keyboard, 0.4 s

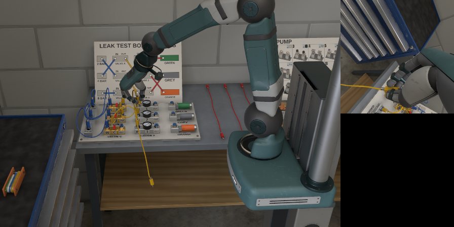R -113 710 1274, 22 92 32, -97 25 -6, 4, tips 15 35 124, 24 52 125, 7 57 125. Base. Camera 1797, 0 52 86, 100 0 0

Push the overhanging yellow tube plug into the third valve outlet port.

> a40 f56 w55 i5 e1 j6 x4
